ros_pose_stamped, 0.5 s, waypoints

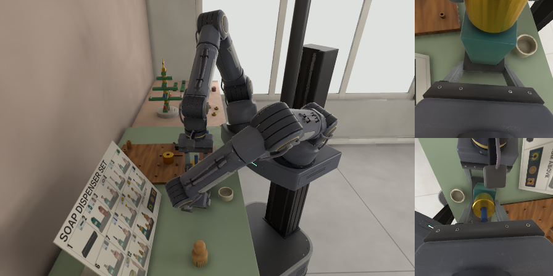R 420 31 147, 0 0 -100, 82 -57 0, 46. L 447 59 24, -45 -46 -76, -71 70 0, 88. Base. Camera 768 644 672, -47 -73 -50, -84 54 0
right_pose: {position: {x: 0.4198, y: 0.0307, z: 0.1468}, orientation: {x: -0.887, y: -0.462, z: -0.002, w: 0.002}}
right_gripper: {position: 0.0457}
left_pose: {position: {x: 0.4474, y: 0.0590, z: 0.0243}, orientation: {x: 0.362, y: -0.867, z: 0.133, w: 0.316}}
left_gripper: {position: 0.0877}
base: {forward: 0.0000, left: 0.0000, turn_left: 0.000}

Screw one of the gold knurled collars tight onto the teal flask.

right_pose: {position: {x: 0.4208, y: 0.0324, z: 0.1468}, orientation: {x: -0.943, y: -0.333, z: -0.002, w: 0.001}}
right_gripper: {position: 0.0351}
left_pose: {position: {x: 0.4479, y: 0.0590, z: 0.0246}, orientation: {x: 0.364, y: -0.866, z: 0.132, w: 0.316}}
left_gripper: {position: 0.0807}
base: {forward: -0.0003, left: 0.0002, turn_left: 0.000}
